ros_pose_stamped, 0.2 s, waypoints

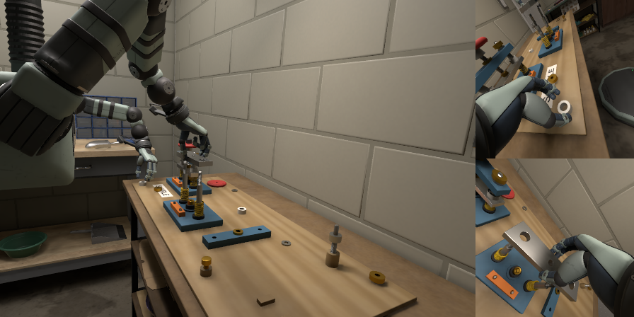R 430 -7 194, 0 -1 -100, 100 3 0, 34, tips 12 15 105, 20 61 105, 5 62 105, -8 36 47. L 356 355 43, -27 -16 -95, -50 87 0, 41, tips 13 -13 105, 20 -66 105, 6 -66 105, -9 -34 55. Base. Camera 146 -787 353, 47 86 -19, 88 -47 6
right_pose: {position: {x: 0.4299, y: -0.0074, z: 0.1936}, orientation: {x: 0.696, y: 0.718, z: -0.001, w: 0.004}}
right_gripper: {position: 0.0337}
right_thumb: {thumb_x: 0.0122, thumb_y: 0.0151, thumb_z: 0.1046}
right_index: {index_x: 0.0198, index_y: 0.0613, index_z: 0.1053}
right_middle: {middle_x: 0.0051, middle_y: 0.0615, middle_z: 0.1049}
right_ring: {ring_x: -0.0083, ring_y: 0.0356, ring_z: 0.0465}
left_pose: {position: {x: 0.3560, y: 0.3551, z: 0.0434}, orientation: {x: 0.255, y: -0.954, z: 0.042, w: 0.152}}
left_gripper: {position: 0.0412}
left_thumb: {thumb_x: 0.0127, thumb_y: -0.0126, thumb_z: 0.1047}
left_index: {index_x: 0.0201, index_y: -0.0662, index_z: 0.1055}
left_middle: {middle_x: 0.0056, middle_y: -0.0664, middle_z: 0.1054}
left_ring: {ring_x: -0.0087, ring_y: -0.0340, ring_z: 0.0549}
base: {forward: 0.0000, left: 0.0000, turn_left: 0.000}

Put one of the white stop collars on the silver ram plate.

right_pose: {position: {x: 0.4284, y: -0.0006, z: 0.1900}, orientation: {x: 0.708, y: 0.706, z: -0.002, w: 0.004}}
right_gripper: {position: 0.0189}
right_thumb: {thumb_x: 0.0167, thumb_y: 0.0513, thumb_z: 0.0914}
right_index: {index_x: 0.0181, index_y: 0.0410, index_z: 0.0993}
right_middle: {middle_x: 0.0045, middle_y: 0.0442, middle_z: 0.0980}
left_pose: {position: {x: 0.3556, y: 0.3561, z: 0.0425}, orientation: {x: 0.252, y: -0.955, z: 0.040, w: 0.153}}
left_gripper: {position: 0.0415}
left_thumb: {thumb_x: 0.0128, thumb_y: -0.0123, thumb_z: 0.1047}
left_index: {index_x: 0.0200, index_y: -0.0664, index_z: 0.1055}
left_middle: {middle_x: 0.0056, middle_y: -0.0665, middle_z: 0.1054}
left_ring: {ring_x: -0.0087, ring_y: -0.0340, ring_z: 0.0550}
base: {forward: 0.0001, left: 0.0001, turn_left: 0.000}
